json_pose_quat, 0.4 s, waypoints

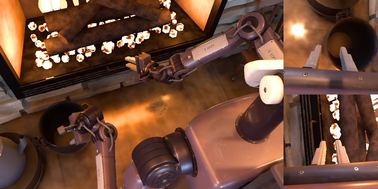R 618 109 349, 78 42 -47, 51 0 86, 20. L 392 423 289, 16 42 -89, 98 0 17, 40. Camera -69 365 1415, 43 -21 -88, -34 -94 6
{"right": {"position": [0.618, 0.109, 0.349], "rotation": [0.209, 0.527, 0.675, 0.473], "gripper": 0.020}, "left": {"position": [0.392, 0.423, 0.289], "rotation": [0.091, -0.675, -0.700, -0.212], "gripper": 0.040}}

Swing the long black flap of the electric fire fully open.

{"right": {"position": [0.623, 0.112, 0.275]}, "left": {"position": [0.393, 0.425, 0.213]}}
